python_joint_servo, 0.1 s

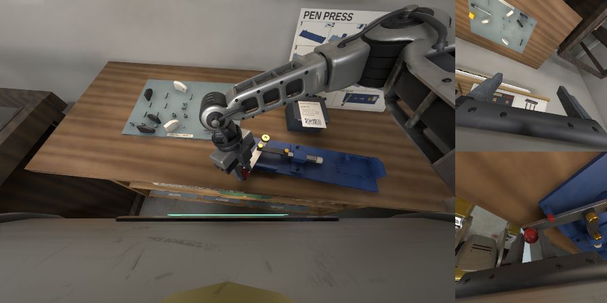R joints 85 8 -111 106 -81 88 47, 258 -47 909, -28 -34 -90, 77 -64 0, 28. L joints -11 134 59 81 113 -109 -146, 379 342 1440, 44 16 -88, -19 98 8, 110. Torso joints 471. Base. Head 0 62. Camera 103 0 1325, 47 0 -88, 0 -100 0
right.servo_j([1.492, 0.144, -1.934, 1.849, -1.413, 1.544, 0.816])
right.gripper.move(0.028)
left.servo_j([-0.200, 2.330, 1.034, 1.406, 1.974, -1.908, -2.549])
left.gripper.move(0.110)
torso.move(0.471)
base.move(0.000, 0.000, 0.000)
head.move(-0.001, 1.081)

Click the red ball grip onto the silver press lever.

right.servo_j([1.473, 0.147, -1.953, 1.844, -1.438, 1.521, 0.812])
right.gripper.move(0.000)
left.servo_j([-0.203, 2.334, 1.034, 1.398, 1.974, -1.908, -2.552])
torso.move(0.470)
